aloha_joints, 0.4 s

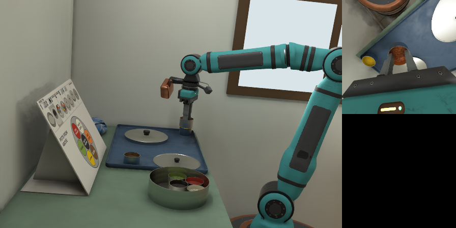R joints 16 -17 120 0 78 2, 457 -116 124, 0 0 -100, 31 95 0, 31. Camera 515 1438 511, 1 -97 -24, -99 -3 10
[0.284, -0.303, 2.088, -0.002, 1.354, 0.033, 0.28]

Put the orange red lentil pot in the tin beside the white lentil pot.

[-0.028, -0.328, 2.091, 0.000, 1.374, 0.084, 0.31]
